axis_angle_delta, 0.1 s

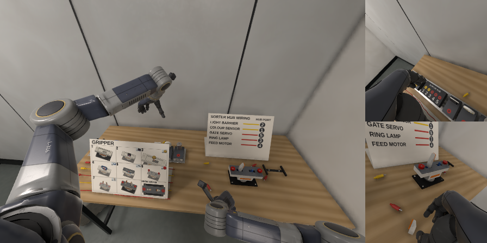R 414 -76 84, 24 22 -95, 67 -74 -1, 17, tips 14 24 124, 15 69 125, 6 43 74, -10 40 66, -21 39 60. L 636 285 384, 13 -8 -99, -36 -93 3, 96, tips 15 12 123, 21 -106 124, 4 -106 125, -13 -107 122, -28 -104 102. Base. Camera 119 20 755, 77 18 -61, 22 -98 0

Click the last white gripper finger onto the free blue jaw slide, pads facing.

right position: 0.7 0.6 -1.4; rotation: 0.30 -0.95 0.07 0.5; gripper: 1.7; thumb: 0.0 0.0 0.0; index: 0.0 0.0 0.0; middle: 0.0 0.0 -0.1; ring: 0.0 0.0 0.0; little: 0.0 0.0 0.0
left position: 0.0 0.0 0.0
base: 0.0 0.0 0.0
